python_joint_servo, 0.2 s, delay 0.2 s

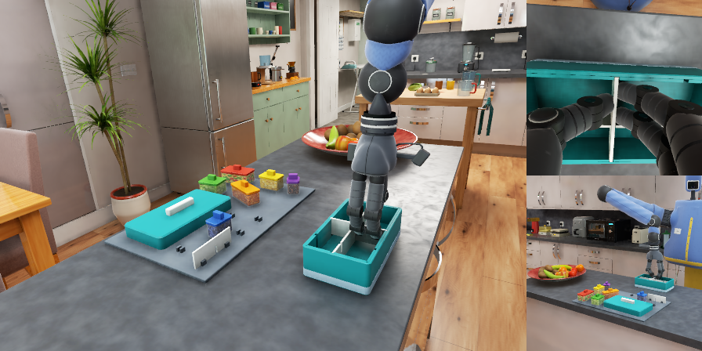R joints 112 16 -113 131 -61 5 99, 506 47 64, 0 6 -100, -23 97 6, 0, tips 0 -10 176, 15 10 178, -15 10 178. Torso joints 712. Base. Camera 212 581 387, 69 -64 -34, -69 -72 -6
arm.servo_j([1.963, 0.271, -1.966, 2.280, -1.059, 0.083, 1.732])
arm.gripper.move(0.000)
arm.move_thumb(0.000, -0.010, 0.176)
arm.move_index(0.015, 0.010, 0.178)
arm.move_middle(-0.015, 0.010, 0.178)
torso.move(0.712)
base.move(0.000, 0.000, 0.000)

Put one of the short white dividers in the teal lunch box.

arm.servo_j([1.958, 0.270, -1.967, 2.281, -1.060, 0.092, 1.734])
arm.move_thumb(0.000, 0.012, 0.163)
arm.move_index(0.015, -0.009, 0.169)
arm.move_middle(-0.015, -0.009, 0.169)
